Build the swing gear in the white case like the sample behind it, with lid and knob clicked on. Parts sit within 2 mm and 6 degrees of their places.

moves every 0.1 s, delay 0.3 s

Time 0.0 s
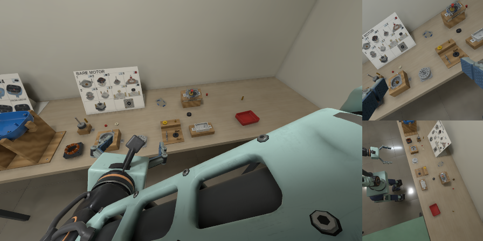C545 R465586310488549586597524500138e547504260

hold
B495501500
B483504500
B468507500
B456510501
B450512501
B450512500
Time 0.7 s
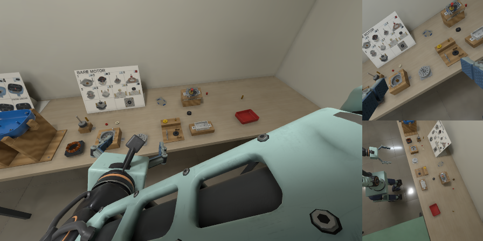C545 R465586310487550586597524500138e547504260

B454511500
B466508500
B482504500
hold
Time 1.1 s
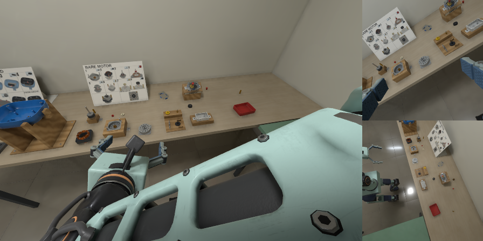C545 R465586310488549586597524501138e547504261

hold
hold
hold
hold
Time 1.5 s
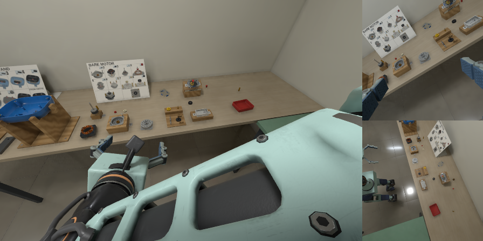C545 R465586310488549586597524500138e547504260

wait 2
Re498499509
Re497499515
Re497500515
Re497500514
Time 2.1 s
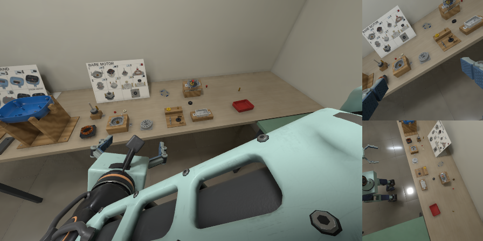C545 R465586310488549586597524500138e547504262

Re496500513
Re496500513
Re496500514
Re496501514
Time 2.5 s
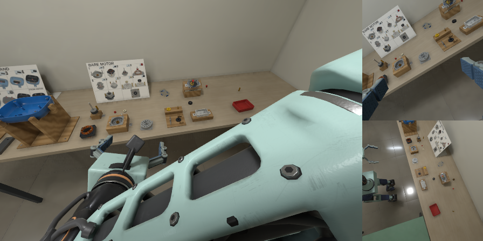C545 R465586310487549586597524501138e546504268

Re496501514
Re495501514
Re495501515
Re495502515
